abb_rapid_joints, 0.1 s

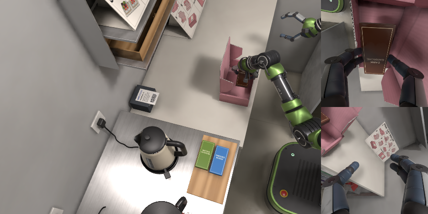R joints 54 -5 137 43 -113 -5, 449 -445 266, 95 -12 -30, 19 -52 83, 72, tips 0 -45 146, 12 44 147, -12 44 147. L joints -45 30 81 -26 -73 -127, 565 -212 136, 9 -21 -97, 99 8 8, 53, tips 0 37 145, 12 -34 146, -12 -32 147. Torso joints 624. Base. Camera 471 605 1386, 30 -36 -88, -91 -38 -16
T_ROB_R: MoveAbsJ [53.9,-4.5,136.8,43.1,-113.3,-4.7], vmax, fine, tool0;
T_ROB_R: g_MoveTo 71.9;
T_ROB_R: Set_thumb [0.0,-45.3,145.6];
T_ROB_R: Set_index [11.5,43.7,146.7];
T_ROB_R: Set_middle [-11.5,43.7,147.0];
T_ROB_L: MoveAbsJ [-44.9,30.1,81.2,-26.4,-73.2,-127.4], vmax, fine, tool0;
T_ROB_L: g_MoveTo 52.9;
T_ROB_L: Set_thumb [0.0,37.2,145.1];
T_ROB_L: Set_index [11.5,-33.8,146.0];
T_ROB_L: Set_middle [-11.5,-31.8,146.8];
Set_torso [624.4];
Set_base [0.0,0.0,0.0];

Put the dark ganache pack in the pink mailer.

T_ROB_R: MoveAbsJ [53.9,-4.6,136.9,43.2,-113.3,-4.8], vmax, fine, tool0;
T_ROB_R: g_MoveTo 71.7;
T_ROB_R: Set_thumb [0.0,-45.2,145.6];
T_ROB_R: Set_index [11.5,43.5,147.1];
T_ROB_R: Set_middle [-11.5,43.6,147.1];
T_ROB_L: MoveAbsJ [-44.0,34.8,63.2,-26.2,-65.6,-125.5], vmax, fine, tool0;
T_ROB_L: g_MoveTo 38.3;
T_ROB_L: Set_thumb [0.0,22.5,142.8];
T_ROB_L: Set_index [11.5,-28.1,145.3];
T_ROB_L: Set_middle [-11.5,-13.6,142.5];
Set_base [0.0,0.1,0.0];
